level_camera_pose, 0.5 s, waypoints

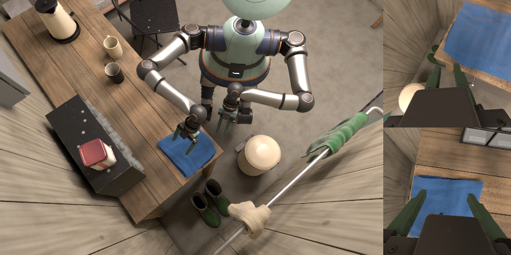R -65 1075 278, -33 89 -32, -68 1 74, 80. L 124 1113 357, -19 83 -53, -94 0 35, 24. Camera 1224, -2 95 32, 100 2 0
R484769320467589468432501574080 L531778339481583447406500535024

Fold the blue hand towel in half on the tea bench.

L531776340481583447406500535066
